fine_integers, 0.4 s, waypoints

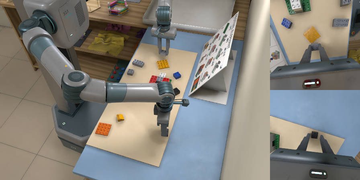R 749 -294 50, 0 0 -100, 25 -97 0, 46. L 553 178 61, -1 0 -100, -100 -9 1, 30. Camera 1011 -942 1142, -34 56 -76, 90 43 -8
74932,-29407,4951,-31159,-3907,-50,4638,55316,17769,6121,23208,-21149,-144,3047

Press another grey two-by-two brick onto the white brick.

74924,-29396,4970,-31156,-3909,-51,4638,59563,6173,8448,23294,-21040,34,2068
